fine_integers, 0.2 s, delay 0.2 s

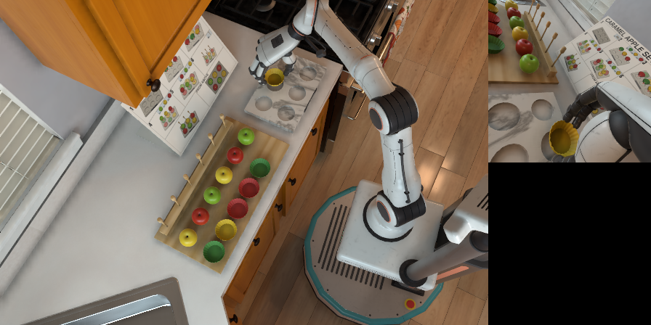R 574 -311 76, 2 2 -100, 82 58 3, 61, tips 22 24 176, 34 107 178, 9 106 177, -15 61 80, -31 59 72. Base. Camera 274 475 1460, 19 -30 -93, -93 -35 -8
57427,-31146,7571,14396,27836,434,6099,2163,2410,17643,3389,10662,17785,880,10617,17746,-1457,6115,7952,-3121,5927,7232,0,0,0

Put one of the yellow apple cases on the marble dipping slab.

57279,-31342,4256,14398,27842,434,4600,2239,3284,17561,3293,10164,17762,873,10222,17654,-1492,6164,7918,-3057,5923,7239,3,0,0
